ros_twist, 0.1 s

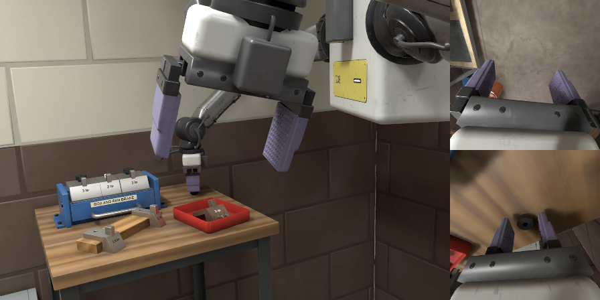R 426 -469 30, 1 0 -100, 5 -100 1, 44. L 328 452 310, 28 -16 -95, -93 -30 -23, 94. Base. Camera 327 812 371, 0 -98 -18, -100 1 -5

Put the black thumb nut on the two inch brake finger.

right_twist: {linear: {x: 0.003, y: 0.002, z: -0.029}, angular: {x: 0.00, y: 0.00, z: 0.00}}
right_gripper: {position: 0.044}
left_twist: {linear: {x: 0.000, y: 0.000, z: 0.000}, angular: {x: 0.00, y: 0.00, z: 0.00}}
left_gripper: {position: 0.094}
cmd_vel: {linear: {x: 0.000, y: 0.000}, angular: {z: 0.00}}
